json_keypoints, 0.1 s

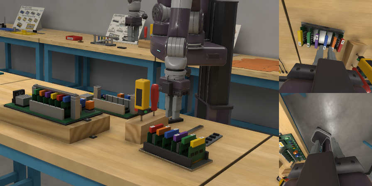R 156 -476 1129, 0 0 -100, -75 -66 0, 40. L 218 543 1006, 0 1 -100, 56 -83 0, 18. Base. Camera 625 1849 1415, -21 -95 -24, -98 21 4
{"right": {"points": [155.7, -476.1, 1249.1, 178.4, -456.1, 1129.2, 133.6, -495.7, 1129.0]}, "left": {"points": [217.4, 542.3, 1125.9, 228.3, 527.2, 1005.8, 206.9, 558.6, 1006.0]}, "base": [0.0, 0.0, 0.000]}

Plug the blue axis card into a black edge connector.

{"right": {"points": [155.8, -475.9, 1249.1, 178.5, -456.0, 1129.2, 133.7, -495.6, 1129.1]}, "left": {"points": [216.8, 542.8, 1120.2, 228.7, 526.1, 1000.1, 205.1, 560.8, 1000.3]}}
